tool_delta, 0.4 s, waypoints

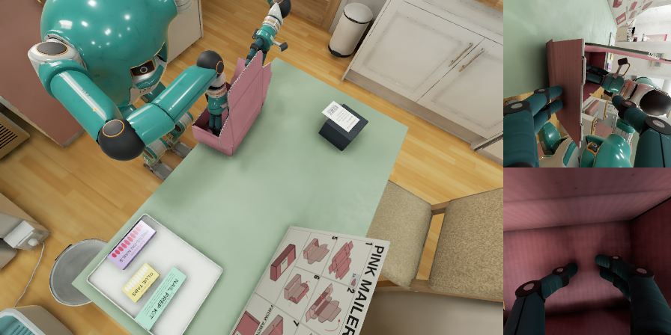R -18 697 483, 19 96 -18, -50 -6 -87, 28, tips 0 -22 144, 12 19 145, -12 26 145. L 56 589 655, -40 45 -80, -21 -89 -40, 73, tips 0 46 145, 12 -44 147, -12 -44 146. Base. Camera 717, 9 90 43, 99 -10 0

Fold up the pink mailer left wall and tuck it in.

R496503514499499500485t500503500i500501501m500496501 L508499500496500484504t500503500i500497500m500497500
